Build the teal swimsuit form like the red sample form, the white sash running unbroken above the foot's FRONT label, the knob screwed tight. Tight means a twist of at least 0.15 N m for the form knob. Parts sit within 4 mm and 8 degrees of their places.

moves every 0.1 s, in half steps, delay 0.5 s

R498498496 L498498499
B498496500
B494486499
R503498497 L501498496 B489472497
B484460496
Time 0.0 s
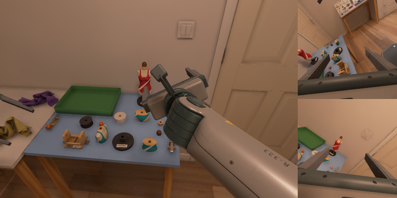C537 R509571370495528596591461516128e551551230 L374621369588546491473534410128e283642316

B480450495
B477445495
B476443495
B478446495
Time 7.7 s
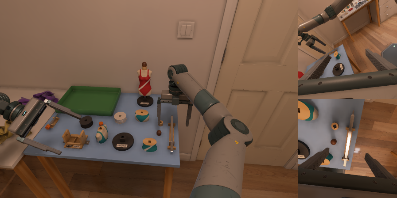C537 R524659409498598483599500490128e557605342 L425621359588546489471534411128e331642309

R500570494500500500460
R498576493500500500460
R499574492500500500473
R498560493
R497544495
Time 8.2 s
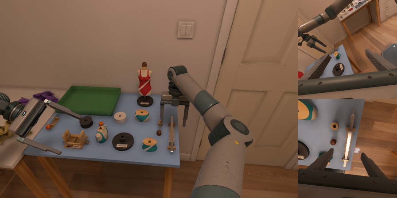C537 R524662409498598483599500490088e558605342 L425621359588546489471534411128e331642309

R498526496
hold
R500504497
hold
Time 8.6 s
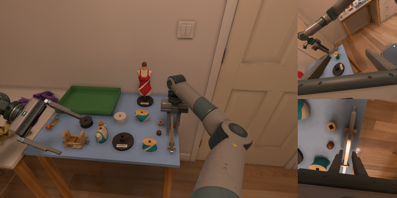C537 R524674408498598482599500490032e558610341 L425621359588546489471534411128e331642309

hold
hold
R498498499500500500468
hold
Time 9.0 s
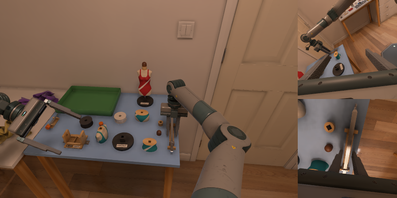C537 R524677408498598482599500490032e557612340 L425621359588546489471534411128e331642309

hold
hold
R498494496
R498476496
R497452497503500500500
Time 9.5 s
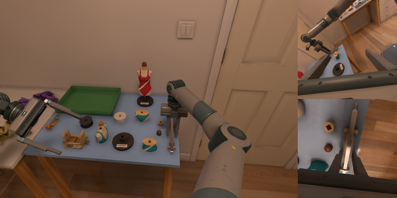C537 R524677408498598482599500490021e558612340 L425621359588546489471534411128e331642309

R493418499506496500500
R487390499510492501500
R472368502521480500500
R455360503531468501500e529430494
R438376504544456501500e538440483
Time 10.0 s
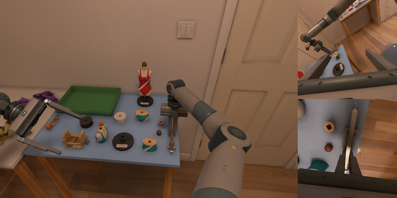C537 R524676408498598482599500490011e558612340 L425621359588546489471534411128e331642309

R425400504551446505500e545454476
R417432505555442510500e546486468
R411452502558440516500e543512466
R408464502555440522500e541534462
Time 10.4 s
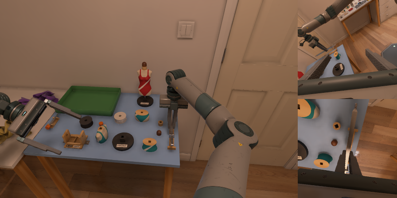C537 R522661408499599489600500495011e560606340 L425621359588546489471534411128e331642309

R406468498556440524500e542540457
R405466497553440530500e546538453
R405462494551438533500
R406456490548438539500
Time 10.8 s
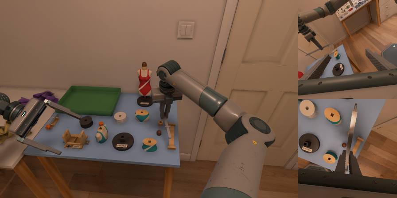C537 R509645410495598519596500527011e569598335 L425621359588546489471534411128e331642309

R407452485546438542500
R408446481542438547500
R412444477539438547500
R413446472533438550500
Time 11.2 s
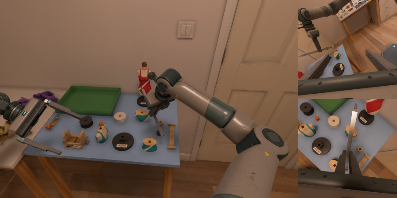C537 R495641410472587541583500556011e576604328 L425621359588546489471534411128e331642309

R416456469529438552500
R418476469524438555500
R423498470520440557500
R430520471515446553500
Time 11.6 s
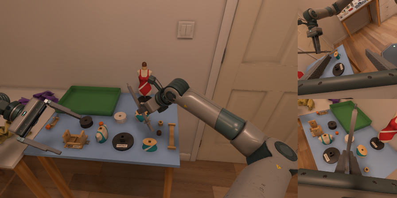C537 R482635408445570544563501578011e580607323 L425621359588546489471534411128e331642309

R440536472512454547500
R453544475508464539500
R466542478505474528500
R478528486503484518500
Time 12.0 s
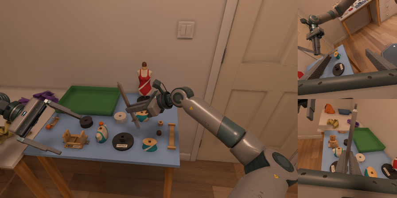C537 R469629403416546529533501594011e580616320 L425621359588546489471534411128e331642309

R489514491
hold
hold
hold
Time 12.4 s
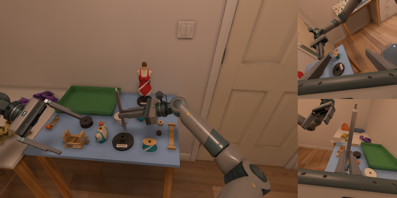C537 R460635400403523509509501600011e570633321 L425621359588546489471534411128e331642309

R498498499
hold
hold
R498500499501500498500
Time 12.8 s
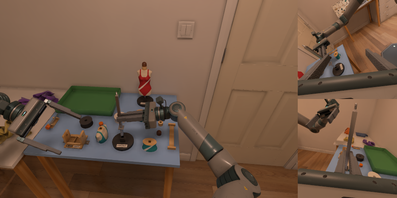C537 R459638398402517504504500600011e565639321 L425621359588546489471534411128e331642309

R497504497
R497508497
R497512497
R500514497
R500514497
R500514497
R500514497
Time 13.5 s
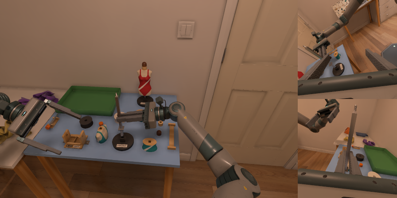C537 R458638398402518504504500600011e565639322 L425621359588546489471534411128e331642309

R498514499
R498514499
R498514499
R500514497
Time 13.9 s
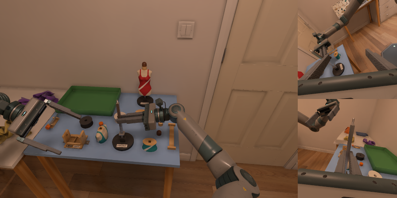C537 R458641398402518504504500600011e564640321 L425621359588546489471534411128e331642309

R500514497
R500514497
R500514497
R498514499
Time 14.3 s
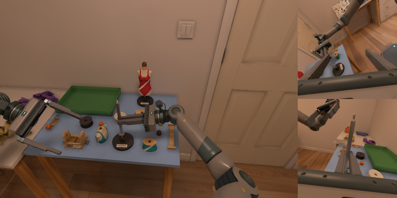C537 R458643398402518504504500600011e564641321 L425621359588546489471534411128e331642309

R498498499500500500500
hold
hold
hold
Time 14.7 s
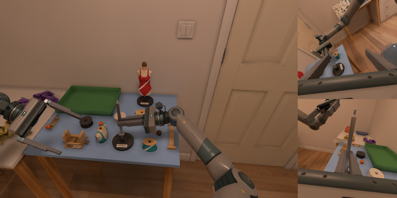C537 R458645398402517504504500600011e564642320 L425621359588546489471534411128e331642309

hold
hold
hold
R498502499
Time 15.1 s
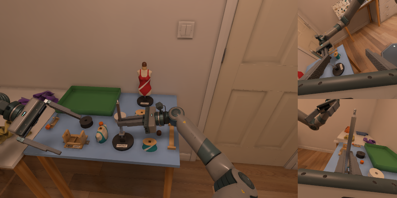C537 R458645399402517504504500600011e564642320 L425621359588546489471534411128e331642309

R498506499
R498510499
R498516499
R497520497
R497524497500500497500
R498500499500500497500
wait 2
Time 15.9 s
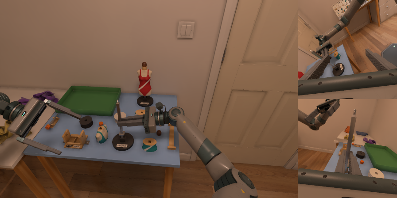C537 R459645398402517504504500600011e563643320 L425621359588546489471534411128e331642309

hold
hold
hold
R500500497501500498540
